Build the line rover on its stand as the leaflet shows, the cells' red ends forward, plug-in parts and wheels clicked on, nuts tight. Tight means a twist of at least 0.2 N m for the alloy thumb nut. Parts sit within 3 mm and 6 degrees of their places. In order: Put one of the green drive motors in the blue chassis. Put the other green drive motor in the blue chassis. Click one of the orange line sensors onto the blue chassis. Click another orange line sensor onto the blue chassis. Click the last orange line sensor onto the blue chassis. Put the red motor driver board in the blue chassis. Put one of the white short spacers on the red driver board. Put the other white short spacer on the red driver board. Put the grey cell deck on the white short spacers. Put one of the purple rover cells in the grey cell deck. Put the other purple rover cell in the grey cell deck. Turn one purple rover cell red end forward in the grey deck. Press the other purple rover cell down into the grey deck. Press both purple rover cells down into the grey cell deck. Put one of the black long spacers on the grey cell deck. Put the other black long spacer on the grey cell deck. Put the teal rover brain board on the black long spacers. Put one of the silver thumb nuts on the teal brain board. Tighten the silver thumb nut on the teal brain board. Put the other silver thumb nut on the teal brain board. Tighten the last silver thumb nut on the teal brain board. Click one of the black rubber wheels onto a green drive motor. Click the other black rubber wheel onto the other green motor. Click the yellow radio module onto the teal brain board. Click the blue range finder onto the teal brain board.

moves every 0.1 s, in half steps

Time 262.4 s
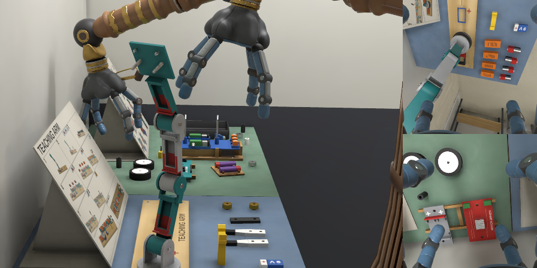C516 R444627705524597501425520437132t500424679i576500679m500576679r424500679e524522690 L513573582477597491564522574196t500610679i610500679m500390679r390500679e599520512

R481518496492476500500
R494512499
hold
R504498501
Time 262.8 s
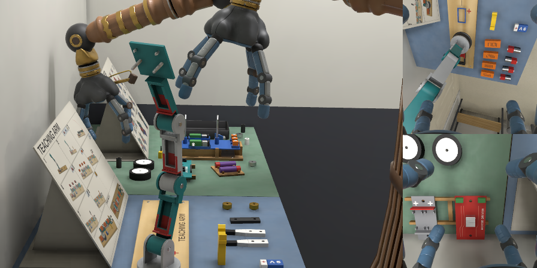C516 R441630704525597501432518429132t500424679i576500679m500576679r424500679e522526694 L513573582477597491564522574196t500610679i610500679m500390679r390500679e599520512

hold
R503498504500500500500
hold
L502498510500502498500
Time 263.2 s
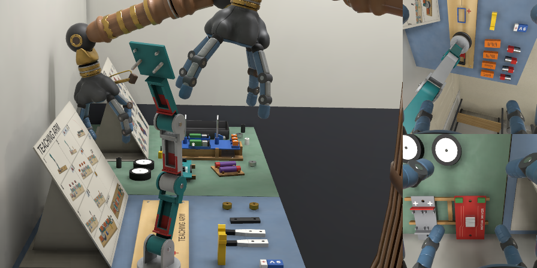C516 R441630704525597501432518429132t500424679i576500679m500576679r424500679e522526695 L513573582477597491564522574196t500610679i610500679m500390679r390500679e599520512

R504498501 L504498522501506494500
L508498539504510487500
L511498555505514483500e441486512
L511498563506516480500
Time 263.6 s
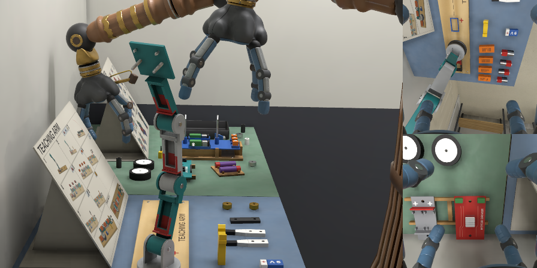C516 R441630704525597501432518429132t500424679i576500679m500576679r424500679e522526694 L515573590485599494571515569196t500610679i610500679m500390679r390500679e591518514

L511498565506516478500
L510498557506514480500
L509498543505512487500
L507498525505508493500
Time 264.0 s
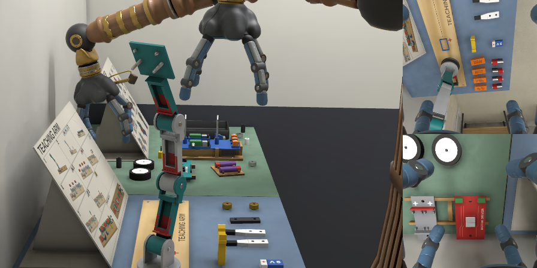C516 R441630704525597501432518429132t500424679i576500679m500576679r424500679e522525694 L517573602499600499579502561196t500610679i610500679m500390679r390500679e578517518

L506498511
hold
hold
hold
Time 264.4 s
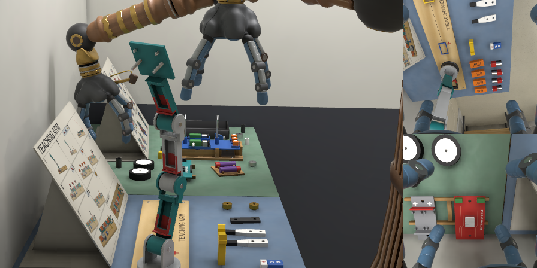C516 R441630704525597501432518429132t500424679i576500679m500576679r424500679e522525694 L518573603500600500580500560196t500610679i610500679m500390679r390500679e577518519

hold
hold
L503498504
L503498504
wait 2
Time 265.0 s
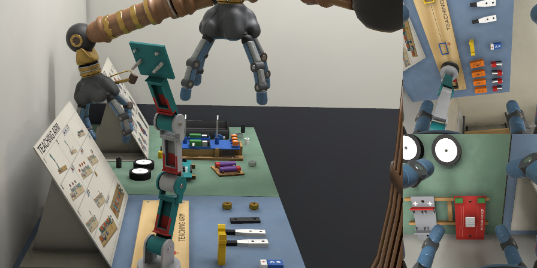C516 R441630704525597501432518429132t500424679i576500679m500576679r424500679e522525694 L518573603500600500580500560196t500610679i610500679m500390679r390500679e577518519

R503502504 L503502504
R503514504e494524511 L503512504e494512501
R502530502e496540511 L503528504e494528501
R504542501e496554509 L500542502e496546501
